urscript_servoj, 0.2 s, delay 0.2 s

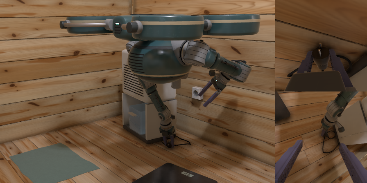R joints 65 18 -75 69 -77 76 -114, 328 29 342, -31 55 -78, 45 80 39, 80. L joints 32 23 -106 46 19 -31 -70, 288 242 20, 31 15 -94, -41 91 1, 34. Torso joints 11. Camera -903 -1034 782, 58 78 -24, 80 -60 -1
servoj([1.1420, 0.3075, -1.3173, 1.2097, -1.3357, 1.3247, -1.9860]) # right
rq_move(0) # right
servoj([0.5620, 0.3948, -1.8444, 0.8057, 0.3259, -0.5342, -1.2200]) # left
rq_move(146) # left
set_torso([0.011])

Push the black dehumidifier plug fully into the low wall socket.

servoj([1.1127, 0.3125, -1.3145, 1.1921, -1.3267, 1.2996, -1.9497]) # right
rq_move(76) # right
servoj([0.5995, 0.5497, -1.7855, 1.2102, 0.2208, -0.7983, -1.0711]) # left
rq_move(254) # left
